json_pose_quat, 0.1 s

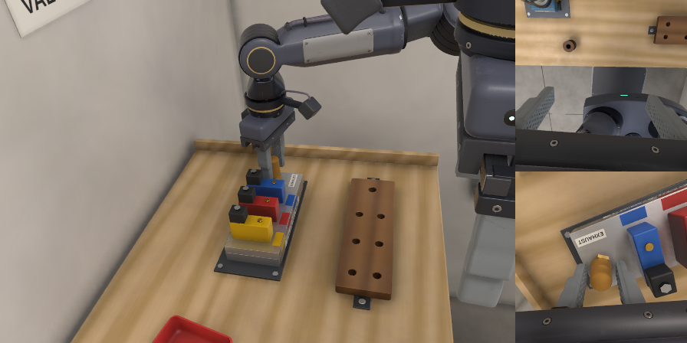R 638 -184 66, 0 0 -100, 21 98 -1, 34. L 358 178 329, 0 0 -100, 0 -100 0, 110. Base. Camera 404 423 540, 32 -74 -60, -94 -33 -10
{"right": {"position": [0.638, -0.184, 0.066], "rotation": [0.001, -0.105, -0.994, 0.003], "gripper": 0.034}, "left": {"position": [0.358, 0.178, 0.329], "rotation": [0.000, -1.000, 0.000, 0.001], "gripper": 0.110}, "base": [0.000, 0.000, 0.000]}

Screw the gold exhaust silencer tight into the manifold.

{"right": {"position": [0.639, -0.184, 0.065], "rotation": [0.002, -0.105, -0.994, 0.003], "gripper": 0.000}}
